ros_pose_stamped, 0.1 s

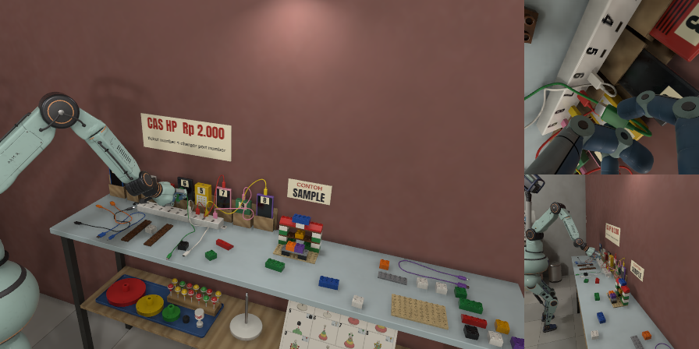R 490 -424 110, 76 -25 -60, 60 -9 79, 24, tips 0 27 99, 15 6 131, -15 6 131. Base. Camera -825 -953 829, 91 13 -39, 15 -99 4
pose: {position: {x: 0.4905, y: -0.4243, z: 0.1099}, orientation: {x: 0.697, y: 0.562, z: 0.240, w: 0.376}}
gripper: {position: 0.0239}
thumb: {thumb_x: 0.0000, thumb_y: 0.0269, thumb_z: 0.0991}
index: {index_x: 0.0153, index_y: 0.0060, index_z: 0.1310}
middle: {middle_x: -0.0153, middle_y: 0.0065, middle_z: 0.1315}
base: {forward: 0.0000, left: 0.0000, turn_left: 0.000}

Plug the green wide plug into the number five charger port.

pose: {position: {x: 0.5103, y: -0.4271, z: 0.1060}, orientation: {x: 0.687, y: 0.559, z: 0.249, w: 0.392}}
gripper: {position: 0.0092}
thumb: {thumb_x: 0.0000, thumb_y: 0.0268, thumb_z: 0.0992}
index: {index_x: 0.0072, index_y: 0.0045, index_z: 0.1265}
middle: {middle_x: -0.0065, middle_y: 0.0055, middle_z: 0.1266}
base: {forward: 0.0000, left: -0.0002, turn_left: 0.000}
